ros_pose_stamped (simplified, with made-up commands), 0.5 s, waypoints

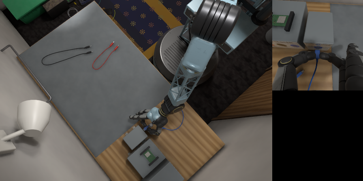R 781 225 49, 64 1 -77, -1 -100 -2, 9, tips 0 -17 159, 30 105 173, 0 15 160, -30 95 176. Camera 831 188 1207, -13 -14 -98, -74 67 0
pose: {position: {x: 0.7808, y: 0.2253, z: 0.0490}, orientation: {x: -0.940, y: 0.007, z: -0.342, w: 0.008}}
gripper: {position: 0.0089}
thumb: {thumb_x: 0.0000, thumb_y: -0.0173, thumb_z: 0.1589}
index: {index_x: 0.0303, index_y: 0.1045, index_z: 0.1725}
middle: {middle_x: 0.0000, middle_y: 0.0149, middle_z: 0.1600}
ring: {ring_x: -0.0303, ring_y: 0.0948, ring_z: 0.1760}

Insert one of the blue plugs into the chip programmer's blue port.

pose: {position: {x: 0.7869, y: 0.2248, z: 0.0512}, orientation: {x: -0.939, y: 0.002, z: -0.344, w: 0.007}}
gripper: {position: 0.0000}
thumb: {thumb_x: 0.0000, thumb_y: 0.0067, thumb_z: 0.1398}
index: {index_x: 0.0303, index_y: 0.1082, index_z: 0.1695}
middle: {middle_x: 0.0000, middle_y: -0.0200, middle_z: 0.1336}
ring: {ring_x: -0.0303, ring_y: 0.0945, ring_z: 0.1761}
